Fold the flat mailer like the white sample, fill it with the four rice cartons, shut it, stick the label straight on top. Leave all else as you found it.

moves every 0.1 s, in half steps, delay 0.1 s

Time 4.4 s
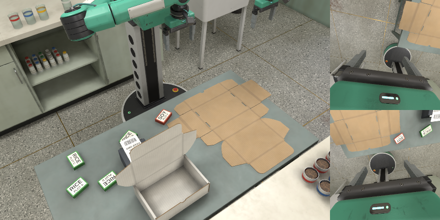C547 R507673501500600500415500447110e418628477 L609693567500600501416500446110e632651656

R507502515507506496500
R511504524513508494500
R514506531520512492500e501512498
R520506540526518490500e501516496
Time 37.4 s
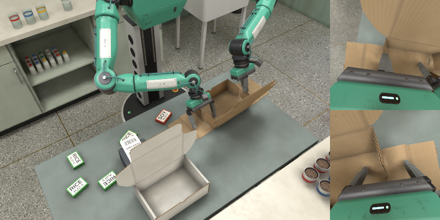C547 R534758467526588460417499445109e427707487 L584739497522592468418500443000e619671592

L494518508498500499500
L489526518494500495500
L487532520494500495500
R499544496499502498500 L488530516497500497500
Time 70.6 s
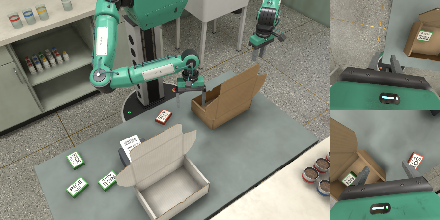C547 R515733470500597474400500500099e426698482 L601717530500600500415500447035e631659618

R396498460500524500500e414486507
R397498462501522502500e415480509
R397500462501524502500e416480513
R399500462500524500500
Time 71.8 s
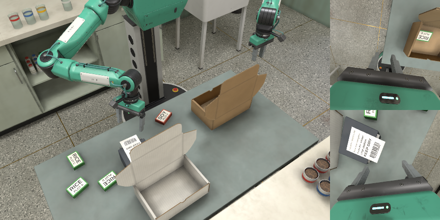C547 R449733444487597478413500550099e373683494 L601717530500600500415500447035e631659618

R399498463500522500500
R399498463500522500500
R399498462500524500500
R399498462500524500500
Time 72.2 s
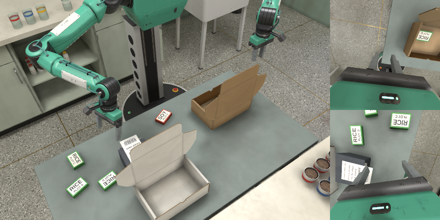C547 R427733435484597481423500564099e362676501 L600717530500600500415500447035e631659618

R399498462500524500500
R399498462498524501500
R401504463498522501500
R420534470500516500500
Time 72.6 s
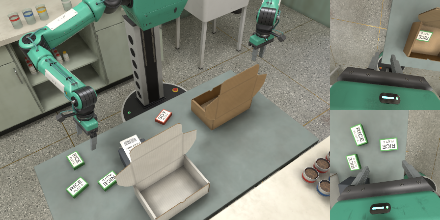C547 R405734426480597484436500577099e355670505 L600717530500600500415500447035e631659618

R443560475500510500500
R468556484
R488534493
R498514501e507504494
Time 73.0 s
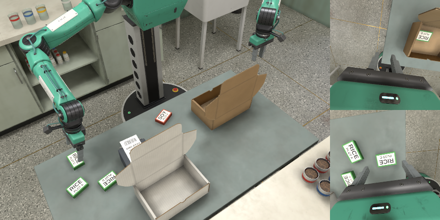C547 R394744421480597486441500580099e355671506 L600717530500600500415500447035e631659618

hold
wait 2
R501498502
hold
R503496503
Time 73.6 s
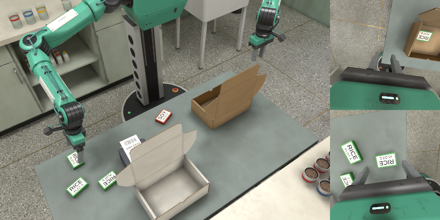C547 R393746421480597485440500580099e355671506 L600717530500600500415500447035e631659618

R506496505
hold
hold
hold
R488532502
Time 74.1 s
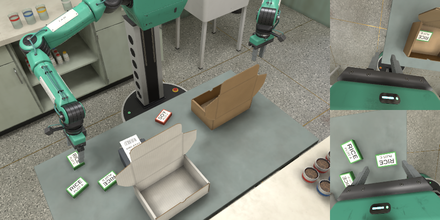C547 R394746421480597485440500580099e355671506 L600717530500600500415500447035e631659618

R479564498500498500500
R480564498
R491540497
R496518501498500501500
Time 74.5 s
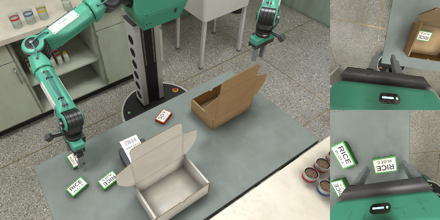C547 R391756421480597485440500580099e356674505 L600717530500600500415500447035e631659618

hold
hold
R501496502500500500473
hold
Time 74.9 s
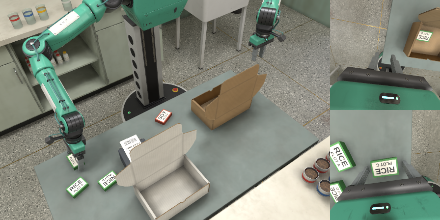C547 R390758420480597485440500580099e357675505 L600717530500600500415500447035e631659618

hold
hold
R501492504
R507464508
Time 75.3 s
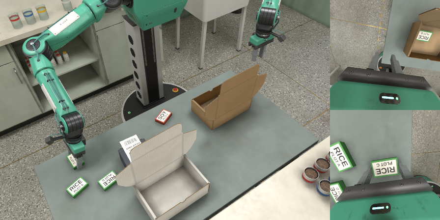C547 R390759420480597485440500580074e357675505 L600717530500600500415500447035e631659618

R512432513
R517418516
R518418518
R517420516
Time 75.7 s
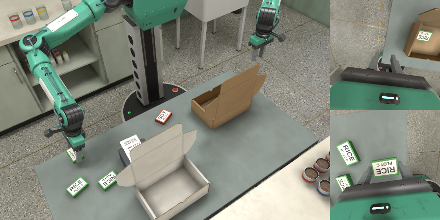C547 R392747422480597485440500580074e354671507 L600717530500600500415500447035e631659618

R517424514
R511452509
R504480505
hold
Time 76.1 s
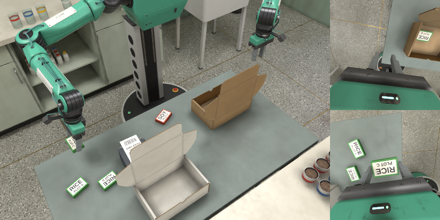C547 R396733424480597484440500580074e352666508 L600717530500600500415500447035e631659618

hold
hold
hold
R540492521500488500500
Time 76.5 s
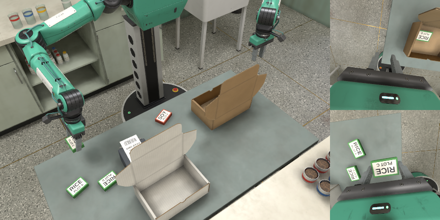C547 R396733424480597485440500580074e352666508 L600717530500600500415500447035e631659618

R581488540500476500500
R598486550498472501500
R598486548500472500500
R598486548500472500500e525522478
